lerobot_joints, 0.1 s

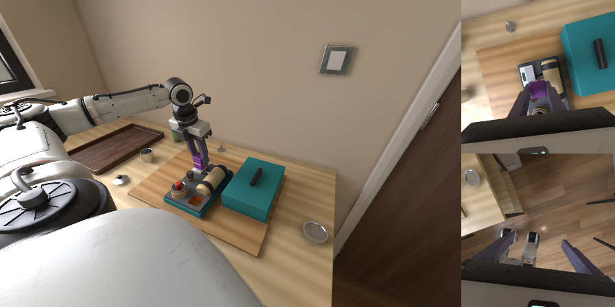R joints 114 45 -87 122 -65 98 -101, 336 -160 1002, 0 0 -100, 0 -100 0, 128. L joints 87 104 -83 108 86 -83 26, 344 568 891, 20 9 -98, 37 -93 -1, 39. Torso joints 290. Base. Head 54 34. Camera 122 72 1277, 48 67 -57, 81 -58 0
{"right_j1.pos": 114.3, "right_j2.pos": 45.2, "right_j3.pos": -86.9, "right_j4.pos": 121.8, "right_j5.pos": -64.5, "right_j6.pos": 97.8, "right_j7.pos": -101.1, "right_grip.pos": 100, "left_j1.pos": 87.4, "left_j2.pos": 104.2, "left_j3.pos": -82.7, "left_j4.pos": 108.2, "left_j5.pos": 86.1, "left_j6.pos": -83.3, "left_j7.pos": 26.0, "left_grip.pos": 30, "t1.pos": 290.3, "forward.pos": 0.0, "left.pos": 0.0, "turn_left.pos": 0.0, "pan.pos": 54.3, "tilt.pos": 34.5}

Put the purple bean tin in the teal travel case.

{"right_j1.pos": 114.2, "right_j2.pos": 45.2, "right_j3.pos": -87.0, "right_j4.pos": 122.0, "right_j5.pos": -64.7, "right_j6.pos": 97.7, "right_j7.pos": -101.0, "right_grip.pos": 100, "left_j1.pos": 89.9, "left_j2.pos": 109.2, "left_j3.pos": -83.1, "left_j4.pos": 119.3, "left_j5.pos": 86.9, "left_j6.pos": -86.3, "left_j7.pos": 34.0, "left_grip.pos": 24, "t1.pos": 291.5, "forward.pos": 0.0, "left.pos": 0.0, "turn_left.pos": 0.0, "pan.pos": 54.1, "tilt.pos": 34.5}
